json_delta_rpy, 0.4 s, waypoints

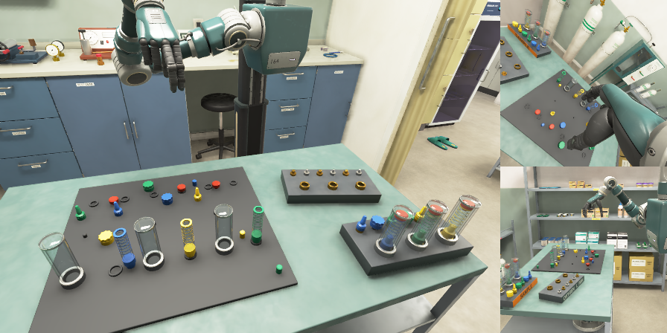R 338 -440 320, 0 0 -100, 100 0 0, 87, tips 15 -5 124, 23 95 126, 6 99 125, -10 40 66, -21 39 60. Base. Camera 952 -562 501, -72 39 -57, 45 89 4

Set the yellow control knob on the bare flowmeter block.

{"arm": {"position": {"x": 35.5, "y": -62.8, "z": -55.3}, "rotation": {"roll": -0.3, "pitch": -0.6, "yaw": -1.6}, "grip": 0.53, "thumb": {"thumb_x": 0.0, "thumb_y": 19.1, "thumb_z": 0.0}, "index": {"index_x": 0.7, "index_y": -17.5, "index_z": -0.2}, "middle": {"middle_x": 0.5, "middle_y": -19.7, "middle_z": 0.0}, "ring": {"ring_x": 0.0, "ring_y": 0.0, "ring_z": 0.5}, "little": {"little_x": 0.3, "little_y": -0.4, "little_z": 0.4}}, "base": {"forward": -0.2, "left": -0.1, "turn_left": 0.0}}
